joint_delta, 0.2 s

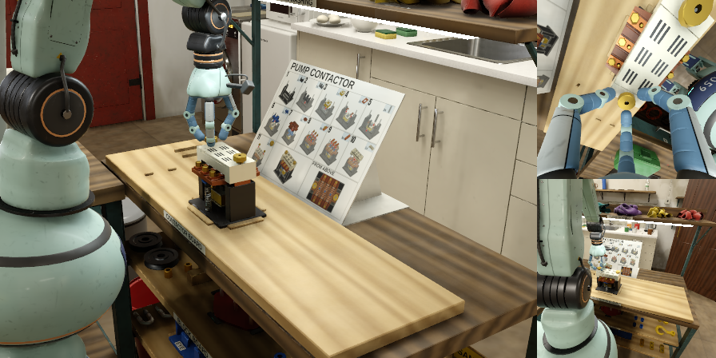R joints -15 4 130 -3 39 -165, 321 87 172, 0 0 -100, -100 -4 0, 36, tips 0 -26 146, 22 13 146, -23 13 147. Torso joints 283. Base. Camera -238 -1069 589, 48 79 -37, 86 -52 0

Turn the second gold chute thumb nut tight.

R500500500500500500478t500511500i491494500m510494500
